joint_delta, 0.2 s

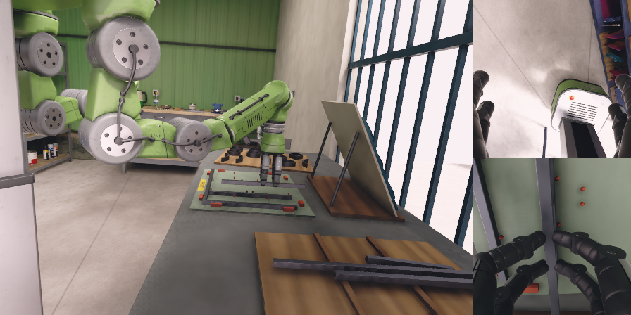R joints 18 -9 83 44 105 164 54, 491 -332 59, -1 0 -100, 84 55 -1, 5, tips 18 -13 144, 18 8 145, -18 9 146, -18 -11 146. L joints 23 4 85 25 61 -149 142, 520 381 79, 0 0 -100, 23 -97 0, 126, tips 18 74 147, 18 -74 147, -18 -74 147, -18 74 147. Torso joints 653. Base. Camera -292 -726 314, 82 54 -21, 56 -82 7

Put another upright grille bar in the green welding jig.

R432597408497497509567495t500529482i500457465m500455463r500545464 L501500500500501500500500 B500500500
